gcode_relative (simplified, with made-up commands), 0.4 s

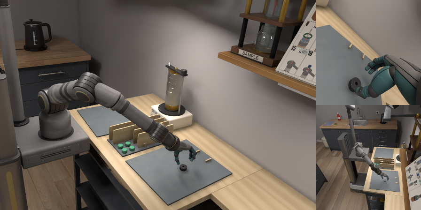R 479 -393 899, 18 -5 -98, 96 -22 18, 46, tips 13 10 105, 20 69 105, 5 69 105. Base. Camera -255 -1155 1663, 54 72 -44, 82 -56 8

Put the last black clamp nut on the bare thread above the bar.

G91 G1 X-1.2 Y1.3 Z-22.8 A0.0 B0.0 C0.0 S32.6
M100 (thumb) 0.1 7.0 0.0
M100 (index) 0.0 -7.6 0.0
M100 (middle) 0.0 -7.5 0.1
